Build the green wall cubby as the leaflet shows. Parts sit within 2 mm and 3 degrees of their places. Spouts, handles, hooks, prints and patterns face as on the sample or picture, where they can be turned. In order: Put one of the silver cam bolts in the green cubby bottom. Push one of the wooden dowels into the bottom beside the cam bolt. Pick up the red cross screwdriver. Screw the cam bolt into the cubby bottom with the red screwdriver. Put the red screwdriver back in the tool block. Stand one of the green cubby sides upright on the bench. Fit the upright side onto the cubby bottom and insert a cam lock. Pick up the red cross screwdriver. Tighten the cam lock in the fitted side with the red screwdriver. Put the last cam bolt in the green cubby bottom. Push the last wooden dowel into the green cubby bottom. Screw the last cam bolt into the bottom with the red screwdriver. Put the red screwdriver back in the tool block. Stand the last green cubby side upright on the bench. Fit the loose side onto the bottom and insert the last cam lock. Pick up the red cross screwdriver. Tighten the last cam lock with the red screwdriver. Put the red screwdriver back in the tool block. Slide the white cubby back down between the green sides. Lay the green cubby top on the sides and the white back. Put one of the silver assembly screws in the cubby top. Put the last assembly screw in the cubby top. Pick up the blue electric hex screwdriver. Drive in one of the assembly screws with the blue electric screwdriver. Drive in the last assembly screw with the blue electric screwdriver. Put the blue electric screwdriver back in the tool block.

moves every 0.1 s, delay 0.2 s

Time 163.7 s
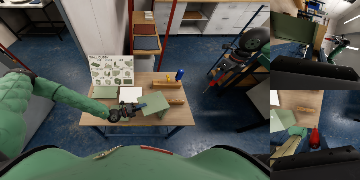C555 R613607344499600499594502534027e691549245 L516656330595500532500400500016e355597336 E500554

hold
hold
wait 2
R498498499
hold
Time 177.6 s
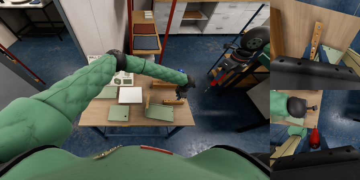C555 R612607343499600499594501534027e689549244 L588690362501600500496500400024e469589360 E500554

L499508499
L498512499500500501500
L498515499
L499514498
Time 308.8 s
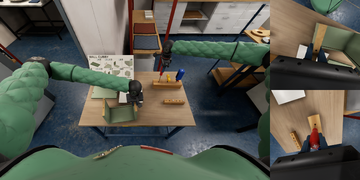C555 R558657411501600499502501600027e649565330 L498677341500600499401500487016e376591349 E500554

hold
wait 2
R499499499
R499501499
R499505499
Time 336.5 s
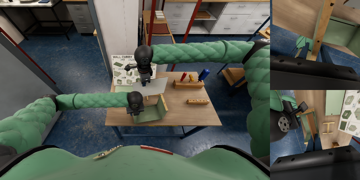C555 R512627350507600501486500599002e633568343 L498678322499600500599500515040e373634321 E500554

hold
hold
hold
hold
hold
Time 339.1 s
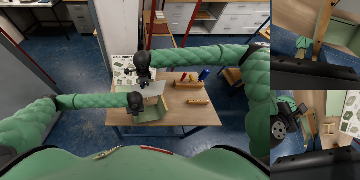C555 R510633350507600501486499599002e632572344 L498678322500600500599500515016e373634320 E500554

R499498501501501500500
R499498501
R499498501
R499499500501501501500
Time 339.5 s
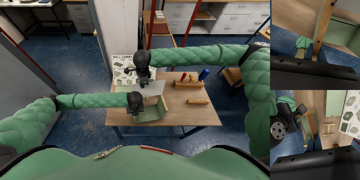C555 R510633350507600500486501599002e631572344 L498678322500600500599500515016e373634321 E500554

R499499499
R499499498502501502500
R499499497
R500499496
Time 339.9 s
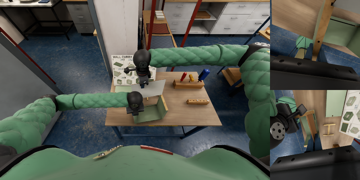C555 R510633350506600500486501599002e632572343 L498678322500600500599500515016e373634321 E500554

R500499496501500501500
R500499498500500501500
R500499499499499501500
hold
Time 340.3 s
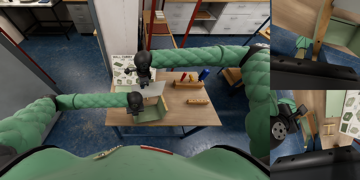C555 R510633349504600502487499599002e633573343 L498678322500600500599500515016e373634321 E500554

R500499499500499501500
R499499499500498501500
R499499500500498501500
R499499499500499501500
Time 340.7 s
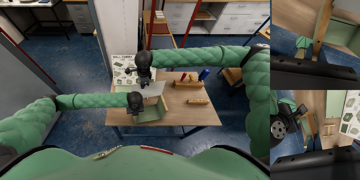C555 R510633350503600501485500599002e634573342 L498678322500600500599500515016e373634320 E500554

hold
R500499498500501501500e501499499
hold
R499498498500501501500
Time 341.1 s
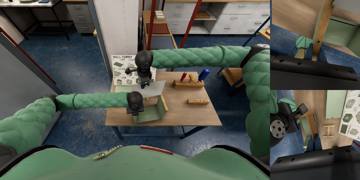C555 R510634350503600501484499599002e634573342 L498678322500600500599500515016e373634320 E500554

hold
hold
hold
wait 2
R499499498500501501500
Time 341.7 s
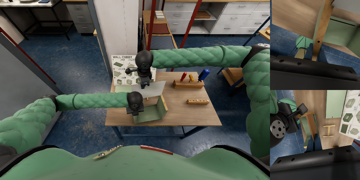C555 R511634350502600501485499599002e634572342 L498678322500600500599500515016e373634320 E500554

hold
R499499498500501501500
R499499498500501501500
hold
hold
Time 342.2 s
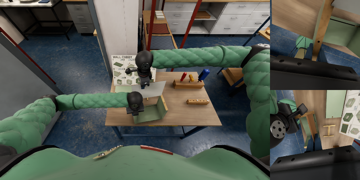C555 R511634349502600501487499599002e634573342 L498678322500600500599500515016e373634320 E500554

hold
R499498499
R499498500500499501500
hold
R499499499500499501500
R499499499500498501500
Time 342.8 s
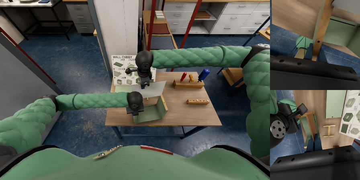C555 R511634350502600501486499599002e634573342 L498678322500600500599500515016e373634320 E500554

hold
R499498499500499501500
hold
R499499499
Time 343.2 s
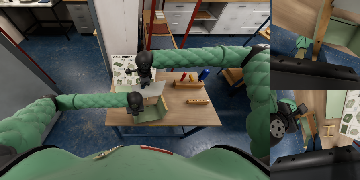C555 R511634350502600501484499599002e634573342 L498678322500600500599500515016e373634320 E500554

hold
hold
R500498498500501502500
hold
R499499498500501501500
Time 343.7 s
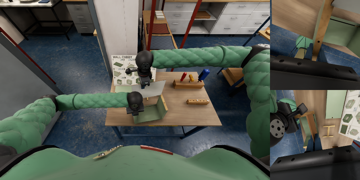C555 R511634350501600501484499599002e635573341 L498678322500600500599500515016e373634320 E500554

R499499498499502501500
R499499498
hold
R500499498
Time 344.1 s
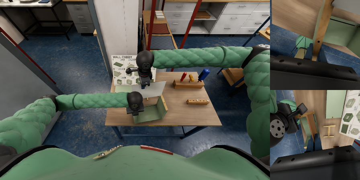C555 R511634350501600500486500599002e635573341 L498678322500600500599500515016e373634320 E500554

hold
R501499499500499501500
hold
R501500499
R500500499
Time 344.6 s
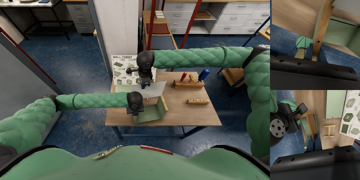C555 R511634350500600500486500599002e636573340 L498678322500600500599500515016e373634320 E500554

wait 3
R500499499
R500497499
R500495499
R500492499501500499500
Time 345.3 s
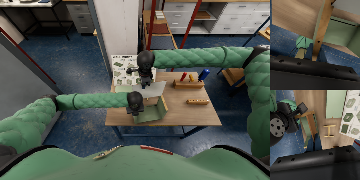C555 R512634350501600500486500599002e636573340 L498678322500600500599500515016e373634321 E500554

R500488499501500497500
R500486498500500496500
R500486498500500496500
R500488498501500496500
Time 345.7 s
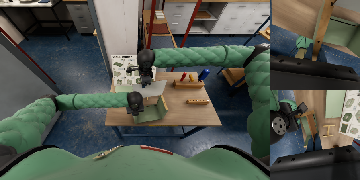C555 R512631350502600501486499599002e635571341 L498678322500600500599500515016e373634320 E500554

hold
R499497499500500499500
hold
hold
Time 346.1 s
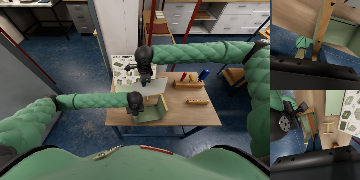C555 R512627349506600501486500599002e633568343 L498678322500600500599500515016e373634320 E500554

hold
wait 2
R500500498
R500502498
R500505498
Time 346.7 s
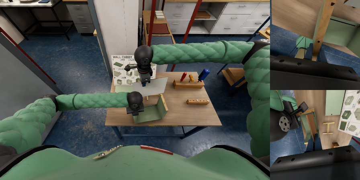C555 R512627350507600501486500599002e633568343 L498678322500600500599500515016e373634320 E500554

R500508498
R499510498
R498510497500500501500
R496505497
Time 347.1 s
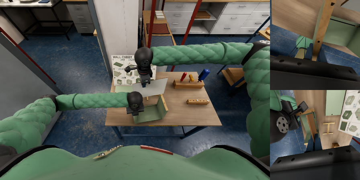C555 R512630349507600501486500599002e633570343 L498678322500600500599500515016e373634321 E500554

R495501498
hold
R497498500
R498498501
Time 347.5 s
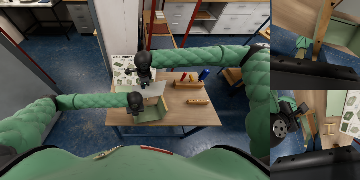C555 R511633349506600501486500599002e632572343 L498678322500600500599500515016e373634320 E500554

R498498501
R498498501
R498498501
R498498501501501501500
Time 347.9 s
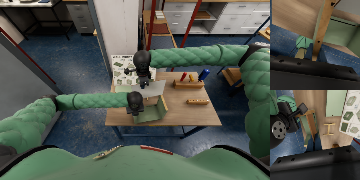C555 R510633350507600501485500599002e632572344 L498678322500600500599500515016e373634320 E500554

hold
R499499501
R499499502
R499499501
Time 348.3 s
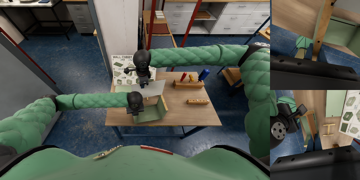C555 R510633350506600500486500599002e632572344 L498678322500600500599500515016e373634320 E500554

R500499499502501501500
R500499497
R500499497501501502500e502500498
R499499497e502499499
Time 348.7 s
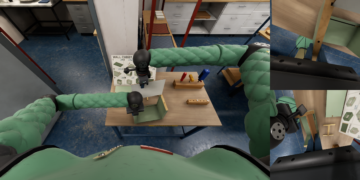C555 R510633350505600500486500599002e632573343 L498678322500600500599500515016e373634320 E500554

R500499497
R500499497501500501500
R500499498500499501500
hold
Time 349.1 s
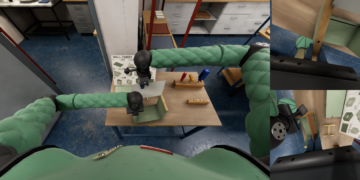C555 R510633350504600501487500599002e633572343 L498678322500600500599500515016e373634320 E500554

R499499500500499501500
R499499500500498501500
hold
hold
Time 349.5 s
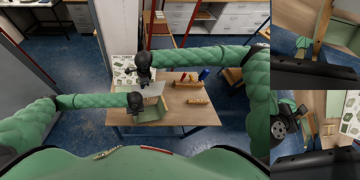C555 R510634350503600501485499599002e633572342 L498678322500600500599500515016e373634320 E500554

R500498499500500501500
hold
R500499498500501501500
R499499498500501501500
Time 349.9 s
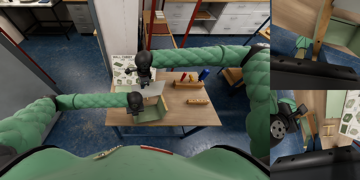C555 R510634350503600501484499599002e634572342 L498678322500600500599500515016e373634320 E500554

hold
hold
hold
hold
R499499498500501501500
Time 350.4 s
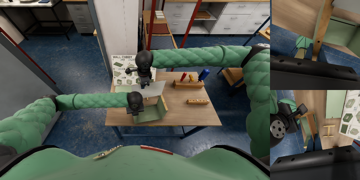C555 R510634350502600501485499599002e634572342 L498678322500600500599500515016e373634320 E500554

hold
R499498498500501501500
R499498498
R499499498500501501500
hold
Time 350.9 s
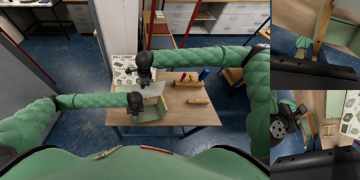C555 R510634350502600501486499599002e634573342 L498678322500600500599500515016e373634320 E500554

hold
R499498499500499501500
hold
R499499499500499501500
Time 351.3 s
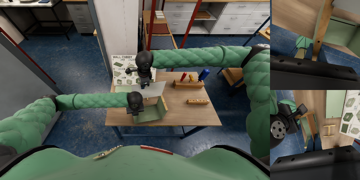C555 R510634349502600501487499599002e634573342 L498678322500600500599500515016e373634320 E500554

R499499499499499501500
R499499500499499501500
R499498500500498501500
hold
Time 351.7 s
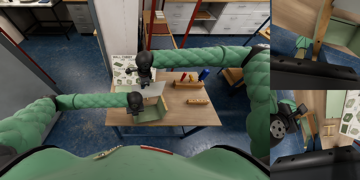C555 R511634350502600501486500599002e634573342 L498678322500600500599500515016e373634320 E500554

R499498499500499501500
hold
R499499498
R499499498500501502500
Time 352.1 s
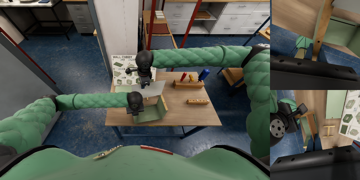C555 R511634350501600500483500599002e634572341 L498678322500600500599500515016e373634320 E500554

R499499498
R499498498500501501500
R499498497500502501500
hold
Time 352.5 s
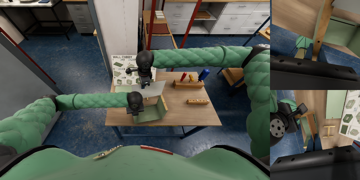C555 R511634350501600501484500599002e635573341 L498678322500600500599500515016e373634320 E500554

R499499498
hold
R500499499
R501500499
hold
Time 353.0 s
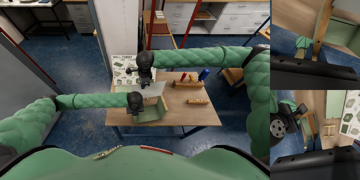C555 R511634350501600501486499599002e635573341 L498678322500600500599500515016e373634320 E500554

R501499499500500501500
hold
hold
hold
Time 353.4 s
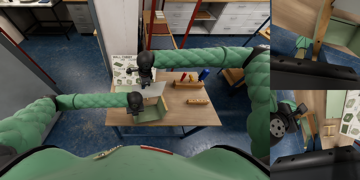C555 R511634350500600500486500599002e636573340 L498678322500600500599500515016e373634320 E500554

hold
R499501499
R500503499
R501506499
R501510500500499502500
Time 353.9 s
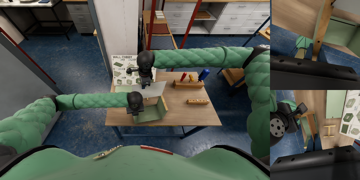C555 R511634350501600500486500599002e636573341 L498678322500600500599500515016e373634321 E500554

R501517499
R501522499
R500527499
R500532499
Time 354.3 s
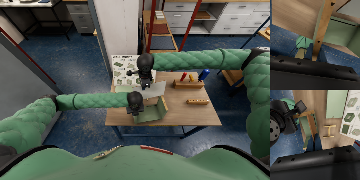C555 R512639350502600501485499599003e636575340 L498678322500600500599500515016e373634321 E500554

R500535498e503518493
R501535499
R502536499
R504537500
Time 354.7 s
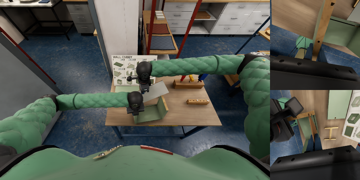C555 R511651350502600501485500599003e635581340 L499678323500600500599500514016e374634321 E500554

R504537500
R505536501
R505536501
R504538501 L495499498
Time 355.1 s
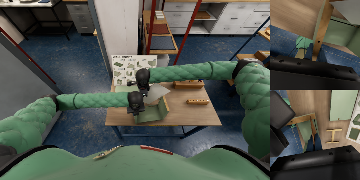C555 R511664350503600501487500599003e632589339 L499678323501600500599499513016e374634322 E500554

R500500501500500500500 L500500501500500500500
hold
hold
hold
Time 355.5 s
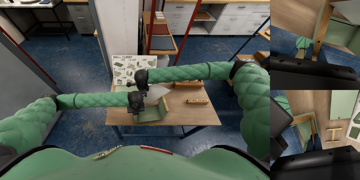C555 R511664351505600501488500599003e632589340 L499678324500600500599499512016e374634323 E500554

hold
R500501497
R500500498
R500498499
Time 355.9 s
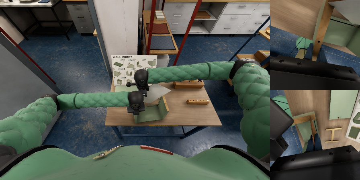C555 R511663350505600501488500599002e631589339 L499678323500600500599500512016e374634322 E500554

R500495499
R500492499500499503500
R500488499500499504500
R498480498499500510500
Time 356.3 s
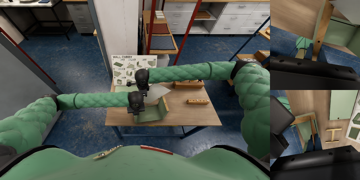C555 R511662350502600501487500599002e633589338 L499678323500600500599500513016e374634321 E500554

R495472497497500517500e527494481
R496469497497500521500e533494475
R497467497497500523500e534496471
R497465496497500524500e533497469
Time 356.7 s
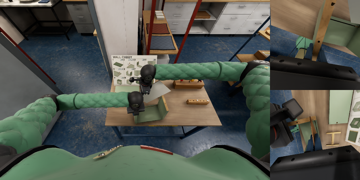C555 R509652349480598498487500599002e644587330 L499678323500600500599500513016e374634321 E500554

R497465496497500523500
R497464495496499523500
R498467495496499522500
R499476495497500521500
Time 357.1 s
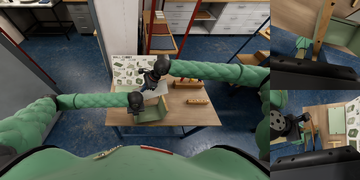C555 R508638348448585493487500599002e657585316 L499678323500600500599500513016e373634321 E500554

R500488495498500518500
R500496497498500512500
R499499498499500506500
R498500499
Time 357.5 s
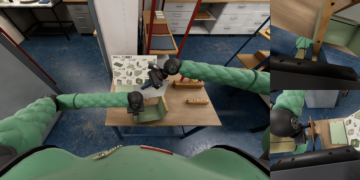C555 R509631347428569491487500599002e664588305 L498678323500600500599500513016e373634321 E500554

hold
R499499499500500500500
hold
hold
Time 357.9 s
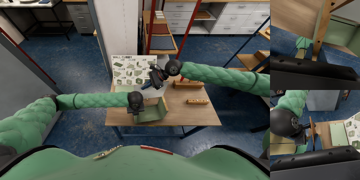C555 R509632347426567490487500599002e665588304 L498678323500600500599500513016e373634321 E500554

R499499498
R499500498
R499502498
R500502497501500500500
R500502497
